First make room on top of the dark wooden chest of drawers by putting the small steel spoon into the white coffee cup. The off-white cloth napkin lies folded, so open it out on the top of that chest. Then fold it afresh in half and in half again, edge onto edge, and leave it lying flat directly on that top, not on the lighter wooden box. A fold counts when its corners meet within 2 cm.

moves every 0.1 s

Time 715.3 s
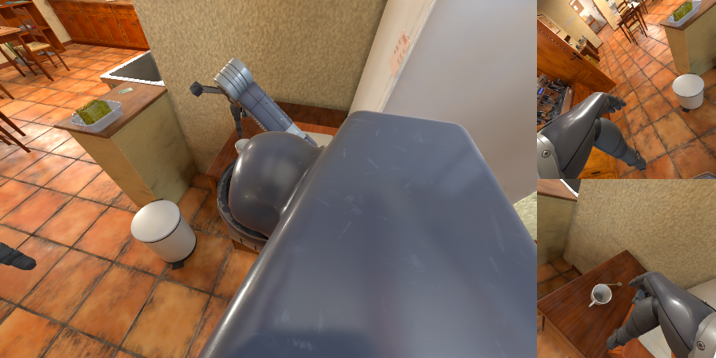C550 R476599398500600509501491600072t515488623i515605624m506544582r489540575l479539579e534596341 L401571277500600500596500473096t515512623i521394624m504394625r487393622l472396602e404532195

Rm500497492r501499487l501496474
Rm500499495r500500498l500500491
Rr500500498
Rl500500498
Rr500500498l500500498
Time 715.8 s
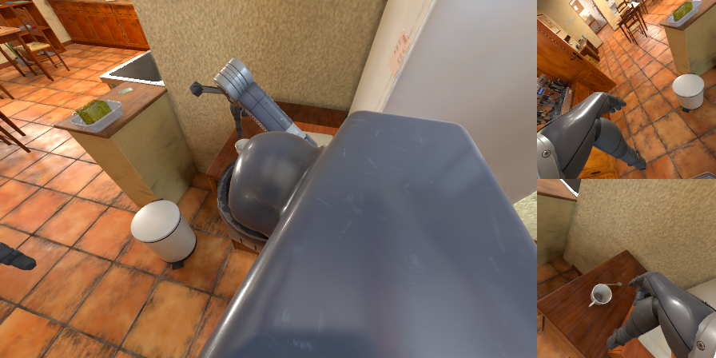C550 R476599398500600509501491600072t515488623i515605624m506543575r490540567l479538562e534596341 L401571277500600500596500473096t515512623i521394624m504394625r487393622l472396602e404532195

R501499499t500504501i500491502l500501497
R502499505500498499500t500512501i500483499r500500499
R503498515500495499500i500484497e503493502
R505497528500491498500t500511499i500488490e498495504 L501500499
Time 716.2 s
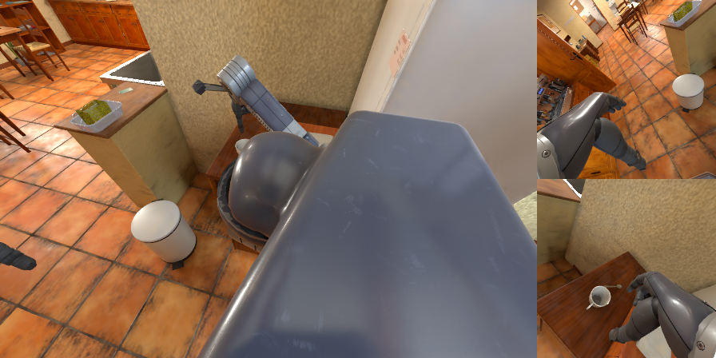C550 R476598403501600509496491600051t515499624i515587622m506543575r490540566l479539560e535595342 L401571277500600500596500474096t515512623i521394624m504394625r487393622l472396602e404532195

R508497540500488497500t500510494i501488484e487502506
R508498547500487497500t500513487i501489487e478505508
R508499549500486497500t500512484i501490493e479497511
R508498549500485497500t501511488i501491499
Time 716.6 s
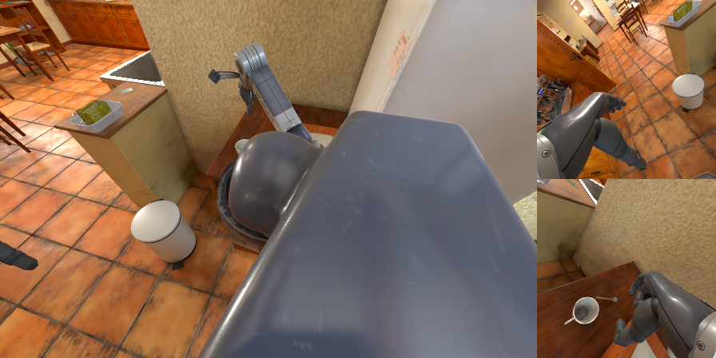C550 R480599423504600507475494597029t516515610i516573608m506543575r490540566l479539559e527595345 L401571277500600500596500473096t515512623i521394624m504394625r487393622l472396602e404533195

R509497548501485497500t501511494i501495500
R510496548501485497500t501510498i501495500
R509496548501486497500i500499499
R507497542501488497500t500502499i501494498m500500498r500500499l500500499
